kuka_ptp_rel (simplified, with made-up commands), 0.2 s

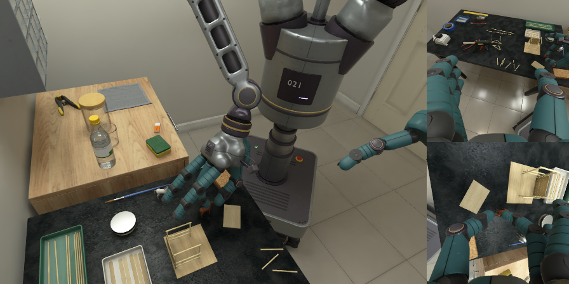R joints 18 63 19 112 56 -41 -38, 714 -156 65, 40 -7 -91, 71 -60 36, 19, tips 0 -25 231, 37 145 221, 0 22 234, -37 145 221. L joints 23 34 -10 130 -61 -42 90, 683 273 287, 71 -41 -57, -49 -87 0, 202, tips 0 120 232, 37 -117 234, 0 -117 234, -37 -117 234. Torso joints 217. Camera 1200 -12 753, -71 -23 -66, -35 93 6

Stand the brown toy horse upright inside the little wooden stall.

R: PTP_REL {A1 -1.08, A2 -3.09, A3 0.18, A4 1.70, A5 2.70, A6 0.25, A7 -0.78}
R: GRIP(3.3)
R: SET_thumb({thumb_x 0.0, thumb_y 0.9, thumb_z -0.2})
R: SET_index({index_x 0.0, index_y -6.8, index_z 3.7})
R: SET_middle({middle_x 0.0, middle_y -1.3, middle_z 0.0})
R: SET_ring({ring_x 0.0, ring_y -6.7, ring_z 3.7})
